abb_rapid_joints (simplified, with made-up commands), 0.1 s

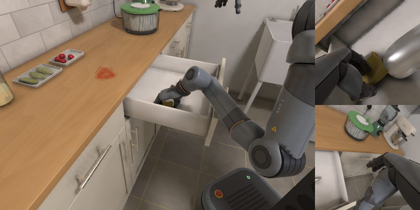R joints 84 45 -54 101 -119 95 -112, 530 17 393, 0 0 -100, 100 0 0, 96, tips 17 -13 122, 29 106 124, 6 107 125, -18 107 121. L joints -22 19 -13 117 -18 -73 63, 414 348 27, 0 -1 -100, -71 -71 1, 37, tips 17 -20 123, 26 -73 125, 6 -73 124, -15 -73 121. Torso joints 670. Camera -120 679 570, 68 -36 -64, -44 -90 3
T_ROB_R: MoveAbsJ [84.3,44.9,-53.8,101.4,-118.7,95.1,-112.4], v10, fine, tool0;
T_ROB_R: g_MoveTo 96.0;
T_ROB_R: Set_thumb [16.8,-12.7,121.9];
T_ROB_R: Set_index [29.1,105.9,123.5];
T_ROB_R: Set_middle [5.6,107.0,124.6];
T_ROB_R: Set_ring [-18.0,106.8,121.1];
T_ROB_L: MoveAbsJ [-21.6,18.6,-12.6,116.8,-18.4,-72.8,62.6], v10, fine, tool0;
T_ROB_L: g_MoveTo 36.9;
T_ROB_L: Set_thumb [16.6,-19.8,123.5];
T_ROB_L: Set_index [25.9,-73.5,124.7];
T_ROB_L: Set_middle [5.6,-73.1,124.4];
T_ROB_L: Set_ring [-14.9,-72.5,120.9];
Set_torso [670.4];

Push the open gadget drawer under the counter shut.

T_ROB_R: MoveAbsJ [84.3,45.0,-53.7,101.5,-118.7,95.1,-112.3], v10, fine, tool0;
T_ROB_L: MoveAbsJ [-23.7,17.8,-13.8,119.7,-19.1,-74.0,62.7], v150, fine, tool0;
T_ROB_L: g_MoveTo 36.5;
T_ROB_L: Set_thumb [16.6,-19.5,123.4];
T_ROB_L: Set_index [25.8,-72.7,124.7];
T_ROB_L: Set_middle [5.6,-73.3,124.4];
T_ROB_L: Set_ring [-15.2,-72.4,121.3];
